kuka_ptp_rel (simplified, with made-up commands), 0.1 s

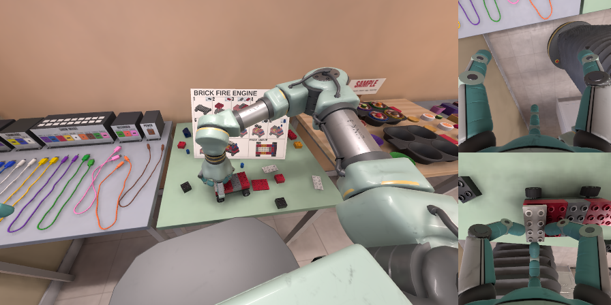R joints 101 26 -107 120 -113 90 10, 393 -81 59, -2 -1 -100, -57 -82 2, 33, tips 0 -25 133, 22 13 133, -19 11 132. L joints 132 74 -92 124 -120 151 -86, 299 368 290, 0 0 -100, 17 -98 0, 142, tips 0 82 147, 71 -41 147, -71 -41 147. Torso joints 268. Base. Head -18 45. Camera 102 -23 526, 67 -22 -71, -31 -95 0

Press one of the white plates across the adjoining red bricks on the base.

R: GRIP(28.7)
